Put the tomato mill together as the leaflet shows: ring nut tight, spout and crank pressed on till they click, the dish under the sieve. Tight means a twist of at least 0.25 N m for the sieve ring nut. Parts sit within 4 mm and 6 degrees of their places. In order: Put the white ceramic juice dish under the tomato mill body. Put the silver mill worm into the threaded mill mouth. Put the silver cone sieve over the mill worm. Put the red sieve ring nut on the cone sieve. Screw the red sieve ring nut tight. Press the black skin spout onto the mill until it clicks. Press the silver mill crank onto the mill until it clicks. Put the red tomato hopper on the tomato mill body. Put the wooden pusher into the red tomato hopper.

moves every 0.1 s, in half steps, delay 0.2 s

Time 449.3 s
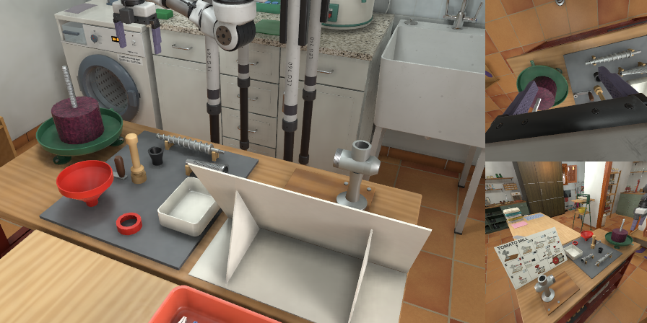C536 R426615546500600500590500457110e421591630

hold
R500494500
R500480500e500480500
R500464500e500462500
R500452500e500452500
R500454500e500456500
R500462500e500460500
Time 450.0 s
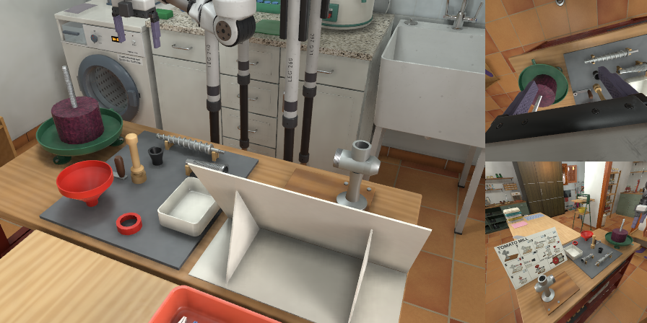C536 R426610546500600500590500457110e421586629

R500478500e500474502
hold
hold
hold
hold
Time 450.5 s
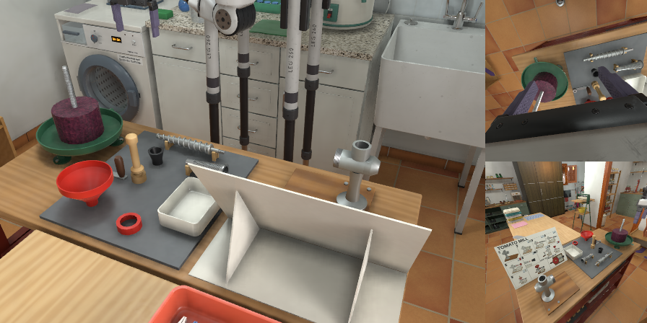C536 R426603546500600500590500457110e421578630

hold
B500501500
B501505500
B501511500
B502517500
B503523500
B504527500
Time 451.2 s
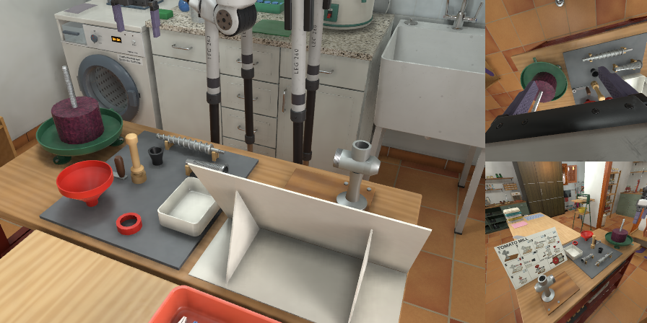C536 R428603546500600500590500457110e423578628

B504532500
B504535501
B505539501
B505541500
B505543500
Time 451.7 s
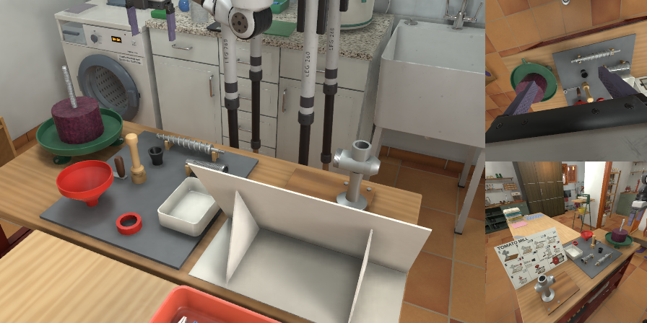C536 R440603537500600500590500457110e435578620

B505544500
B506544501
B506544500
B506543500
B505541500
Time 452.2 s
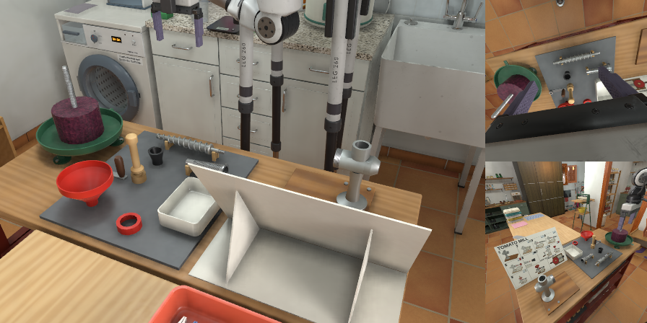C536 R460603525500600500590500457110e454578608

B505539501
B504536501
B504532500
B503527500
B503522500
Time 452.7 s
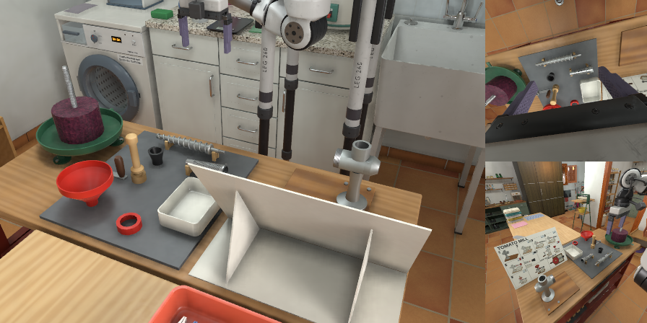C536 R478603513500600500590500457110e472578597

B502517500
B502512500
B501506500
hold
hold
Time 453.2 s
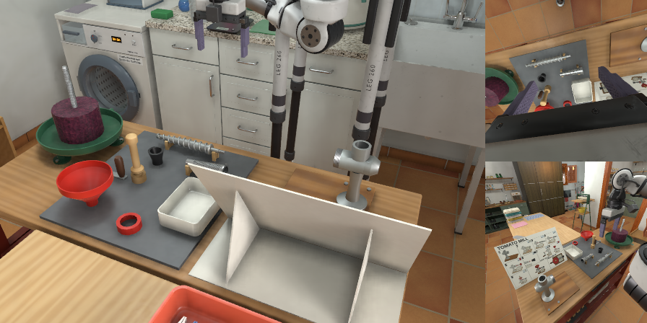C536 R487603508500600500590500457110e481578591

R495510491500514500495e511476505
R490522479500532500484e520454504
R482534466500552500500e515452494
R475544457500568500473e502462480
R471552450498578500500e495470471
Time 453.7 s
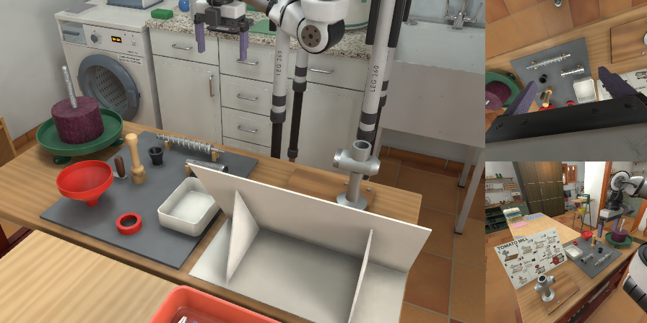C536 R486605505500600501585500448110e483574591

R472554448498580502482e488480464
R472554448500582502500e472506459
R470556448500582500489e469512454
R470556448498582500500e465528454
R472556448498582502488e469528456
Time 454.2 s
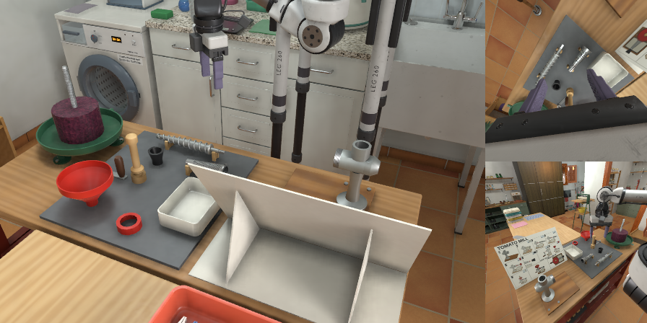C536 R479618493500600501534501406072e481568583

R472556448498582502500e475518455
R472556448500582500489
R472554448500582500500
R472554448498582500492
R470556448498580502500
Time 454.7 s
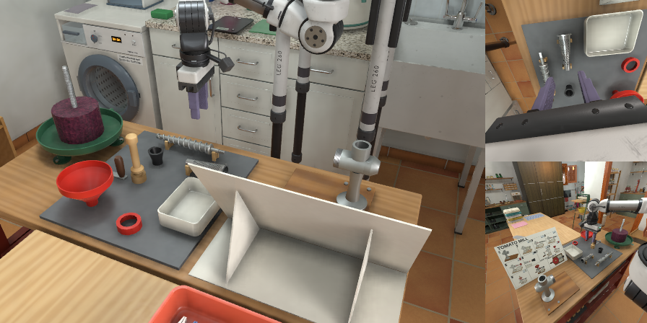C536 R472633480501600501462501408038e474572570

R470556448500580502500
R472556448500582500500
R472556448498582500500
R472556448498582502500
R472556448500580502500
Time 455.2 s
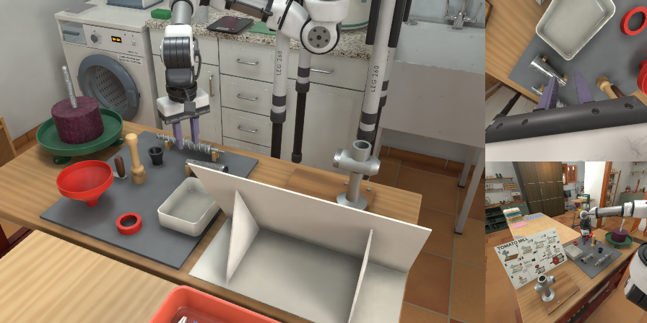C536 R464648467501600501410501457030e469574555

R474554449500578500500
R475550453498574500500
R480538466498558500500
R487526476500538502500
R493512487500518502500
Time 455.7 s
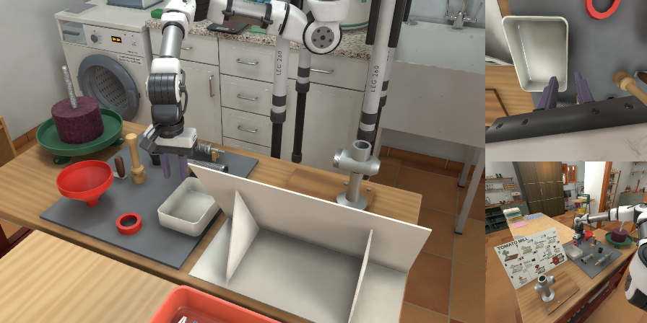C536 R457662454501600500404501526030e467580540

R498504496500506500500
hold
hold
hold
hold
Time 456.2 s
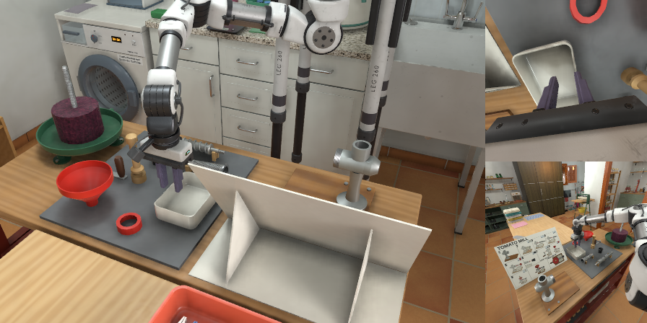C536 R455666451500600500410500543030e467582537

R498500504
R489498525
R478496548
R475498558500498500500
R476504552
